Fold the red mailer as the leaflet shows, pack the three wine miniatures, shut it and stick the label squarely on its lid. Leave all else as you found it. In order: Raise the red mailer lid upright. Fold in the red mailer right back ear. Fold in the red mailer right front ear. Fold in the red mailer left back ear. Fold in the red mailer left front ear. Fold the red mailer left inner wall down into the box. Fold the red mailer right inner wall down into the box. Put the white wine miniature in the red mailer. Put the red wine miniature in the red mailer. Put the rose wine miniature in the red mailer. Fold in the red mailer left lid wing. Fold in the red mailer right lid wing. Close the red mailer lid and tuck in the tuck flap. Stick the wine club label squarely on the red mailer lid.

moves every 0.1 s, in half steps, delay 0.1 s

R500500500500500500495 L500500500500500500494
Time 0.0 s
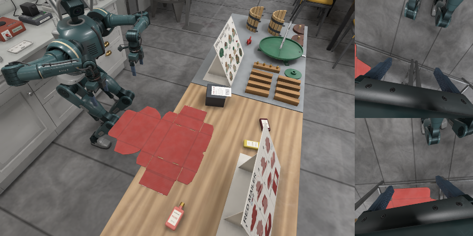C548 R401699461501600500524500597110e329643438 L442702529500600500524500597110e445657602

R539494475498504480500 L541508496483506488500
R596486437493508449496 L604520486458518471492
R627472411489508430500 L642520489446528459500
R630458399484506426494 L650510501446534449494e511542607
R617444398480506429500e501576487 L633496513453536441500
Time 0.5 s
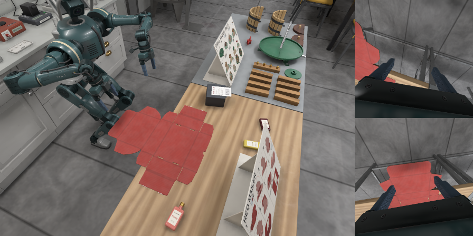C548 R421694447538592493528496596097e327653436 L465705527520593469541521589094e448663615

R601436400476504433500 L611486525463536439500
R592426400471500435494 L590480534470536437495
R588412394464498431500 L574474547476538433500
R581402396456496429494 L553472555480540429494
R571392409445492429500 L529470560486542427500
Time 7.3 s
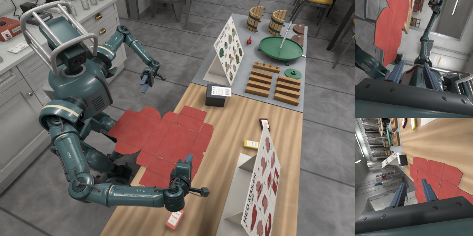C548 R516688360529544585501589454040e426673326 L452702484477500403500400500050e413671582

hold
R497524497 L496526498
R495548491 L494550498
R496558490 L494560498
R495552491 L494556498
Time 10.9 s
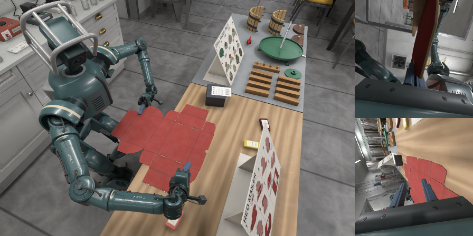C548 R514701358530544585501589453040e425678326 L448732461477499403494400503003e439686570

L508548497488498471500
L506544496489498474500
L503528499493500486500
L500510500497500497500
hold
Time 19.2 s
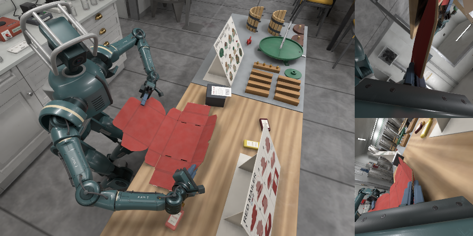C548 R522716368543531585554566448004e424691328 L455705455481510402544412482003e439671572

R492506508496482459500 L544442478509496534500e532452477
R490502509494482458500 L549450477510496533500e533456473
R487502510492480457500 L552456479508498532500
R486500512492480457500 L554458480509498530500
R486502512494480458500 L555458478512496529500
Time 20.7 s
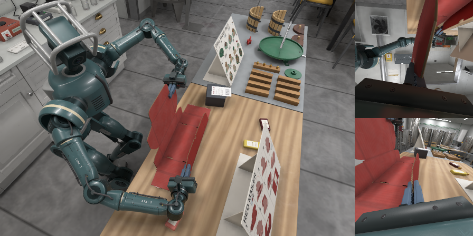C548 R514718371526520595590460484004e427699334 L492678442471516406593480468003e460645547

R486504513478480465500 L505504493
R486506513478480465500
R484508513476482464500 L505504493
R484508513476486464500
R485510511479488463500
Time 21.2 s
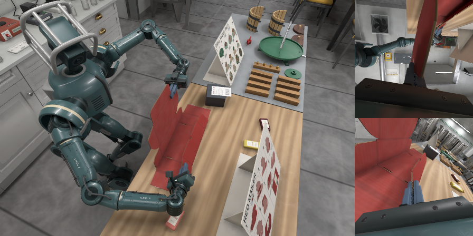C548 R511719372521532592572431508003e426698333 L493678442471516406593481468003e461646546

R485512511480488465500
R489510511485492479500
hold
hold
R496506509498496499500
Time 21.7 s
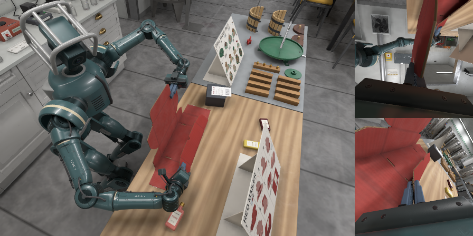C548 R509720373525538589556420519006e421698330 L493677442470516406593482467003e461646546

R496506509498496499490
R497504507501498503510
R502500505513502521503
R508496501527508538505
R513492495532512546500
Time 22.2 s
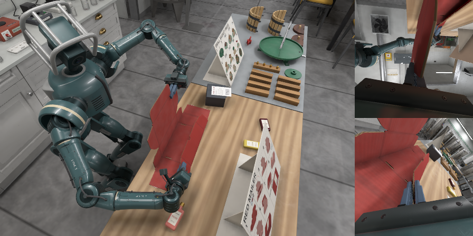C548 R509720373523534591565425512007e422698330 L493677441471516406593481468003e461646546

R516490494532514548516e521498513 L503506497
R515490491525518550500 L503508499
R514490488517524553514 L500510500
R513490486514526554500 L500512500
R512492481513524551516 L500514500
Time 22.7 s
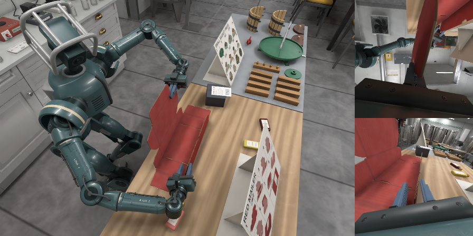C548 R513717371527523593591464482035e425698332 L492678441471516406593480468003e461646546

R509494465512520549500 L500516500
R500498450509514545510
R478498454503506534500
R456498466500502522500
R429498494496500509500
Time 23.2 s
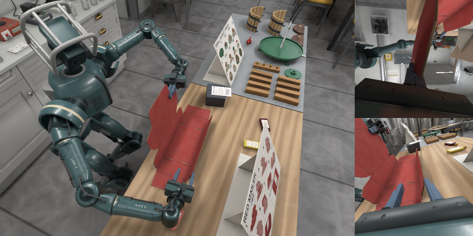C548 R512716362530527592595501468054e423694329 L491678442471516406593480468003e461646547

R411496521496500500497
R403494533494500498500
R403494535493500495500
R403494535493498495500
R409494531495498496500
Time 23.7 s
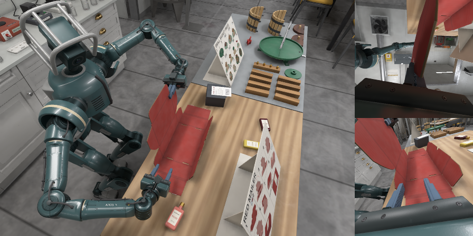C548 R486714367531533589594500467051e398687317 L491678442471516406593480468003e461646547

R444496520
hold
hold
hold
hold
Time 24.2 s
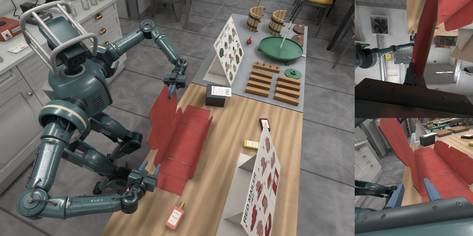C548 R476713370531534589595498468051e386679315 L491678441471516406593480468003e461646547

hold
R503502499
R503502497
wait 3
R510512533495502487494
R516520564490502472487
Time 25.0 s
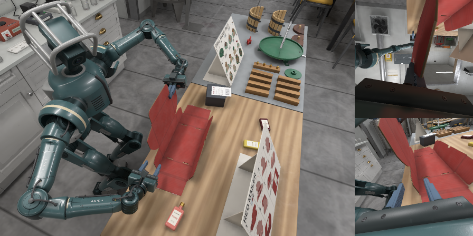C548 R476713370530534589595498468051e387679315 L491678441471516406593480468003e461646547

R520522571491500470500
R521520568490502476484e522520505
R522518566495502487500e529526508
R523514558e533530510
R516510533e525516506
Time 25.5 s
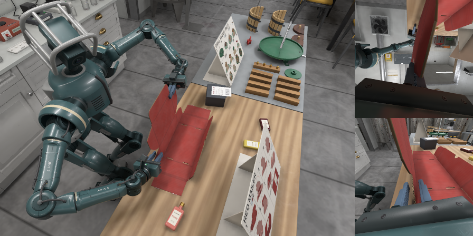C548 R482718388539533586592475468023e391685316 L491678442471516406593480468003e461646547

R507504509e508502501
R500502500e502500501
R500502500500500500492e500500500
Re502500501
hold
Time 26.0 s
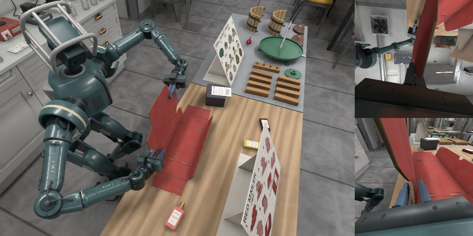C548 R484719393539533586591475468022e394687317 L491678441471516406593480468003e461646547

hold
R503500499500500500493
hold
R500502500500500500493
R500502500
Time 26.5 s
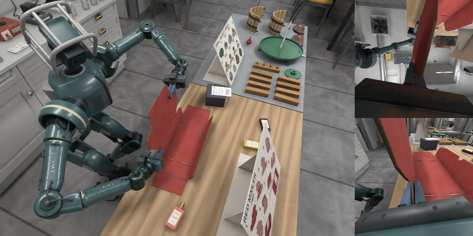C548 R484719392539533586591475468007e394687317 L491678441471516406593480468003e461646547

R500502500501500503500 L504516502500498496500
R503502499503498514500 L491518505496498483500
R504502500507498525500 L478520510492498473500
R502504501509498530500 L470522513490498467500
R501504503509498530500 L470520515491498470510
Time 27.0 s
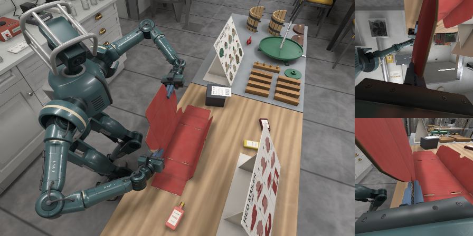C548 R484719392536534587593483468002e396688317 L488679442473516405590469470003e459648550

R499504502506498522500 L483514510496500483500
L494504504499500493500
hold
L502500501501500503510
L516494503505500513500
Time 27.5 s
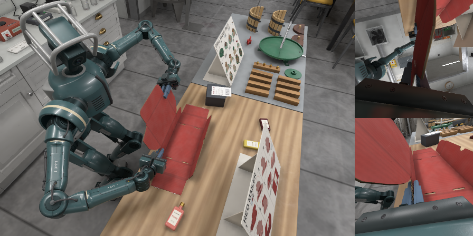C548 R484719392531534589595496468003e398688318 L484681445476515404584454472013e456651555

L532486507509500525511
L539484516510500528500
L538484527509500525509
L540482550506500518500
L540482569503500512509e488506517
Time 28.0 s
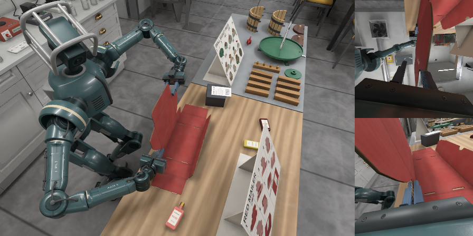C548 R484719392531534589595497468002e398688318 L492678448473517405592474469041e457647552

L541482578503500512500
L537484572504500510500
L521490542e494506508
L507498514e498508506
hold
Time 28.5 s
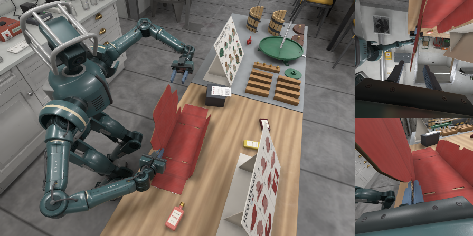C548 R484719393531534589595497468002e398688318 L501673466471517406594484469050e455649556

L501500498
hold
R497506501501500503500 L497500501 B501500500
R495506502 L494500504 B503499499
R491506505 L491502505 B505499499
R489506506 L489502506 B506499498
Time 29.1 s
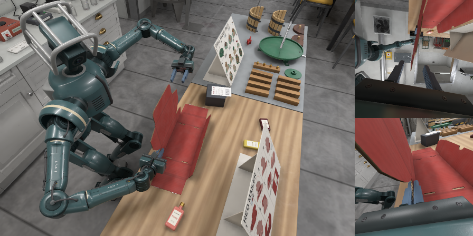C548 R484719393531534589595497468002e398688317 L501673466471517406593484468050e455649556

R485506509 L485500509499498502500 B507498498
R483506510499498502500 L483500510 B509498497
R478506510 L478500510 B511498497
R476506511 L477500514 B512498496
R475506513501498503500 L474500515500498500500 B513497496
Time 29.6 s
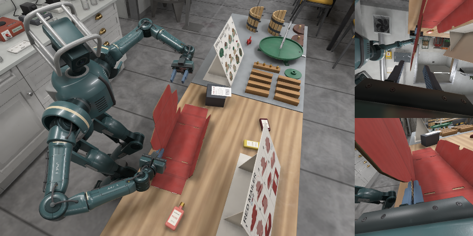C548 R484719392531534589595497468002e399687315 L501673466471517406594484469050e456650558

R472506514 L471502516 B514497496
R471506516 L471502516503498499500 B515497496
R471506516 L471500518 B515497495
R470506515501498503500 L469500517500498500500 B515497495
R470506515 L469500517 B516497495
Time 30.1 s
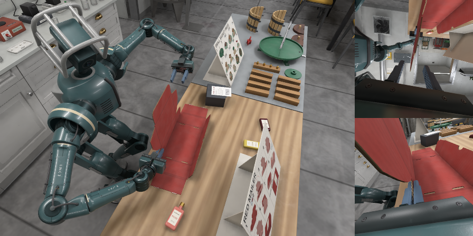C548 R484719392532534589594497467002e401685311 L501674466471518406594484469050e458651561

R470506515498498504500 L469500517 B516497496
R470506515498498504500 L471500518500500500500 B515497496
R472504514501498503500 L471500516500498500500 B514497496
R472504514501498503500 L472500514 B514497495
R475504513 L474500515 B513497496
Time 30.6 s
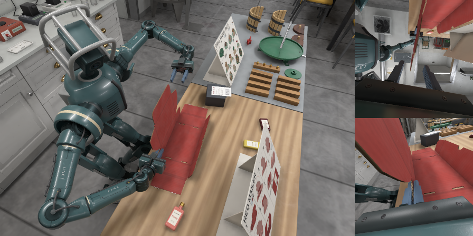C548 R484719392531534589595497468002e403682308 L501673466471517406594484469050e459655564

R477504512499498502500 L477500514500500500500 B512498496
R481504509 L479500513500498500500 B511498497
R482504507 L483500510 B509498497
R486504507 L486500507 B507499498
R489504506 L487500505 B506499498
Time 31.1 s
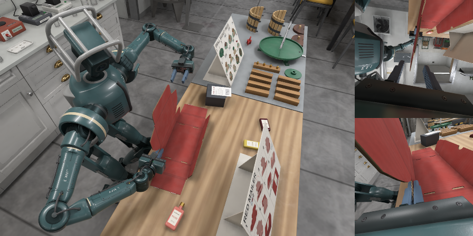C548 R484719392531534589595497468002e405681305 L501674466471517406594484468050e460660565

R491504505 L491500505 B505499499
R495504502501500503500 L495500502
hold
hold
hold
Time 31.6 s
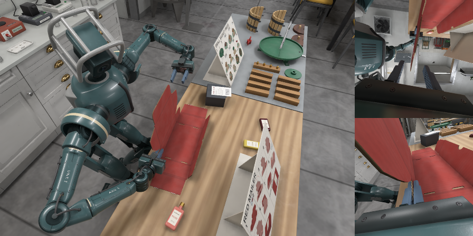C548 R484719392531534589595498467002e406680304 L501674466471517406593484468050e460661565

R500500500500500500500 L497514501492508477500
L494526504485514453503
L491530505482516445500
L491530505482516445500
L491532505483516443500
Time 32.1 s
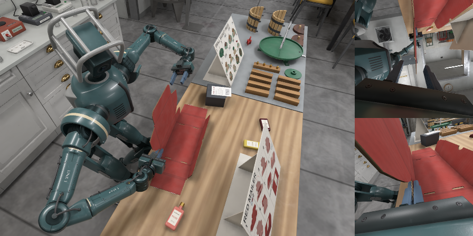C548 R484719392531534589595497468002e406680304 L500678466468517407582456463053e460662565

L491532505485516444500
L491530505484516445500
L494530504482516445500
L494532504483518443500
L493532506485518444503
